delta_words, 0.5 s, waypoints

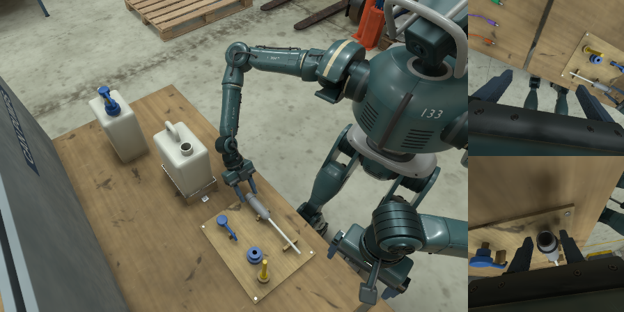R 5 952 569, 34 82 -46, 81 0 59, 46. L 222 639 193, 0 100 0, -74 0 67, 110. Base. Camera 1718, -4 78 62, 100 5 0

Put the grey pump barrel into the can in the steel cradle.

R left 1 down 7 tipaway 0 L right 0 B500500500
